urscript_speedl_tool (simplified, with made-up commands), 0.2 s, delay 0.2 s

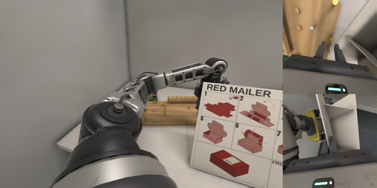R 224 232 -140, -54 81 20, 83 49 25, 3. L 286 312 412, -1 100 -1, -1 -1 -100, 31. Base. Head 74 29. Camera 405, 0 48 88, 100 0 0

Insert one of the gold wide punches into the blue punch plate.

right: speedl(in_tool([0.000, 0.000, 0.000, 0.00, 0.00, 0.00]), a=5)
right: rq_move(255)
left: speedl(in_tool([0.002, 0.002, 0.003, 0.00, 0.00, 0.00]), a=5)
left: rq_move(184)
set_base([0.000, 0.000, 0.00])
set_head([0.00, 0.00])
